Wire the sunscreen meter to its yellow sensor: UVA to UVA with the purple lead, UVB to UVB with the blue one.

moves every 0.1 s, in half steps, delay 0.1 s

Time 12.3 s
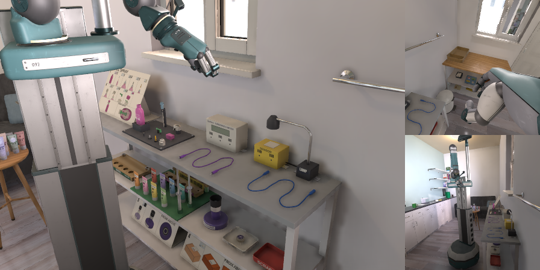C523 R499542462536586535561507421014t517527606i517568608m506544574e420418480

B430497542
B430497542
B431497542
B433497541
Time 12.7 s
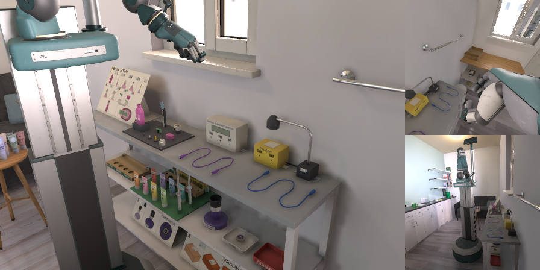C523 R490542500532586539570507429014t517527606i517568608m506544574e411419505

B435497539
B439498536
B444498533
B449498531
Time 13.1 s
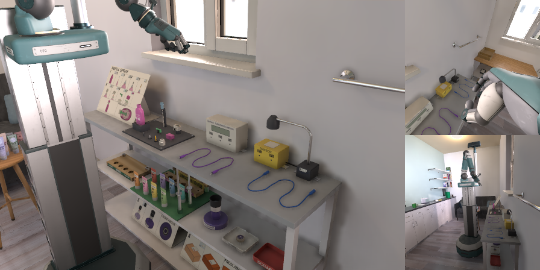C523 R474542543526586543579507439014t517527606i517568608m506544574e394419540

B455499527
B462499522
B469499519
R502500496 B476499515
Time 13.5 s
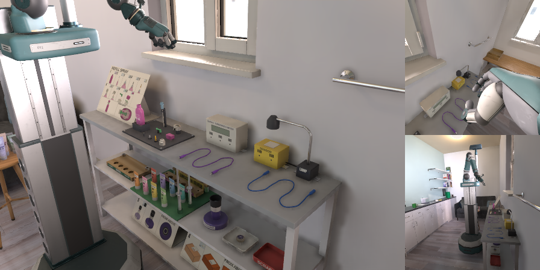C523 R462542567523586545583507445014t517527606i517568608m506544574e383419556

B483499509
B491500505
hold
hold
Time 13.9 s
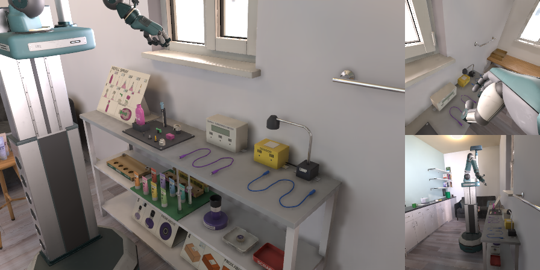C523 R457542574522586545585507447014t517527606i517568608m506544574e380418560

hold
hold
hold
hold
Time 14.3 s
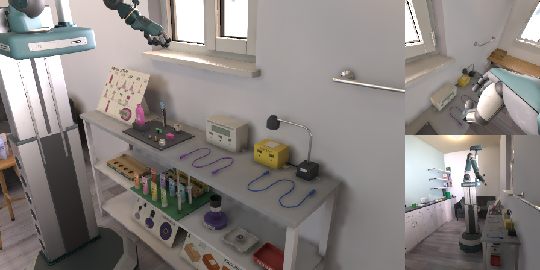C523 R458542574521586545585507447014t517527606i517568608m506544574e380418560

R502500498
hold
hold
hold
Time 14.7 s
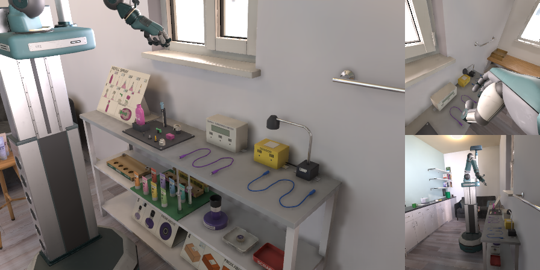C523 R458542574521586545585507447014t517527606i517568608m506544574e380419560

R500502500
R500506500e500506500
R500512500e498514500
R500520500e498520500
